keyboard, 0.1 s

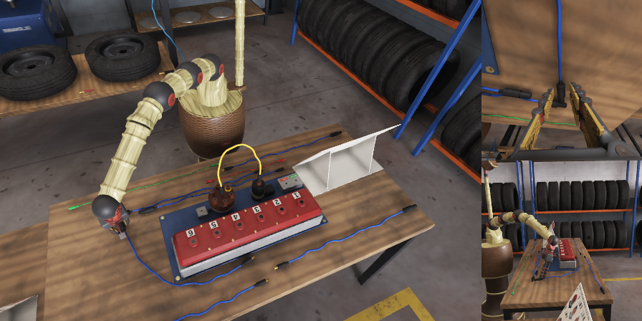R -472 1016 540, -21 94 27, -79 0 -61, 35. Base. Camera 1059, 1 75 66, 100 -1 0

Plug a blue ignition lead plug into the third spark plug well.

> d1 f3
